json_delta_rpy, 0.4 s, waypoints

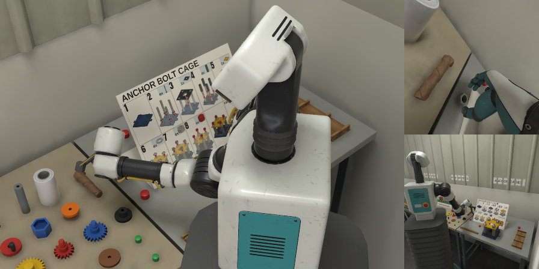R 468 -505 50, -23 -24 -94, 72 -69 0, 48, tips 15 15 124, 24 78 125, 6 78 125, -10 40 66, -21 39 59. Base. Camera -23 662 1237, 14 -74 -66, -99 -17 -2

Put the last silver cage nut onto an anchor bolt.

{"arm": {"position": {"x": -8.5, "y": -9.6, "z": -26.0}, "rotation": {"roll": 0.4, "pitch": -0.1, "yaw": 0.0}, "thumb": {"thumb_x": 0.2, "thumb_y": -0.4, "thumb_z": -0.1}, "index": {"index_x": -0.1, "index_y": -0.5, "index_z": 0.0}, "middle": {"middle_x": 0.0, "middle_y": -0.8, "middle_z": 0.2}, "little": {"little_x": 0.2, "little_y": 0.0, "little_z": 0.1}}, "base": {"forward": -0.1, "left": -0.1, "turn_left": 0.0}}
